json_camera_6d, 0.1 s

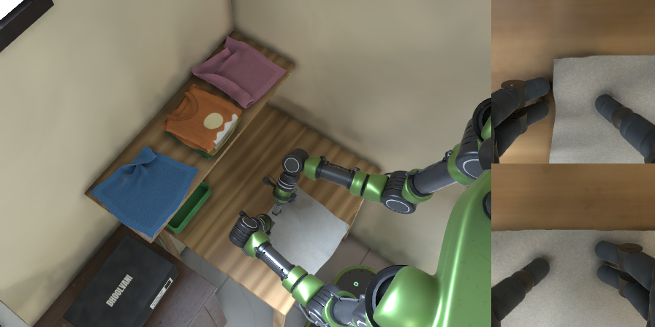R 134 146 1789, 4 44 90, 53 -77 35, 40, tips 0 -29 145, 12 27 147, -12 28 146. L 53 258 1738, 4 44 90, 69 -66 29, 39, tips 0 28 145, 12 -28 146, -12 -28 147. Base. Camera 2493, -4 -44 -90
{"right": {"position": [0.134, 0.146, 1.789], "rotation": [-0.846, -0.461, 0.267, 0.531, -0.772, 0.351], "gripper": 0.040, "thumb": [0.000, -0.029, 0.145], "index": [0.012, 0.027, 0.147], "middle": [-0.012, 0.028, 0.146]}, "left": {"position": [0.053, 0.258, 1.738], "rotation": [-0.722, -0.609, 0.328, 0.691, -0.662, 0.290], "gripper": 0.039, "thumb": [0.000, 0.028, 0.145], "index": [0.012, -0.028, 0.146], "middle": [-0.012, -0.028, 0.147]}, "base": [0.000, 0.000, 0.000]}

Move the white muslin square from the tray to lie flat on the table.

{"right": {"position": [0.138, 0.141, 1.792], "rotation": [-0.846, -0.460, 0.268, 0.531, -0.771, 0.351], "gripper": 0.040, "thumb": [0.000, -0.029, 0.145], "index": [0.012, 0.028, 0.147], "middle": [-0.012, 0.028, 0.146]}, "left": {"position": [0.058, 0.254, 1.742], "rotation": [-0.721, -0.610, 0.329, 0.692, -0.660, 0.294], "gripper": 0.041, "thumb": [0.000, 0.030, 0.145], "index": [0.012, -0.029, 0.146], "middle": [-0.012, -0.028, 0.147]}, "base": [0.000, 0.000, 0.000]}
